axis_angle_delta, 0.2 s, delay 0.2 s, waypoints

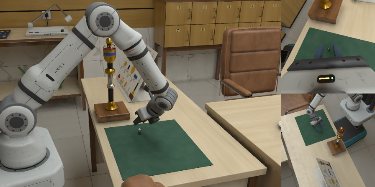R 534 78 64, -13 70 -71, 98 18 0, 32. Camera 20 -939 651, 42 83 -37, 89 -45 1

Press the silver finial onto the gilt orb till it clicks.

position: -0.1 0.0 -3.5
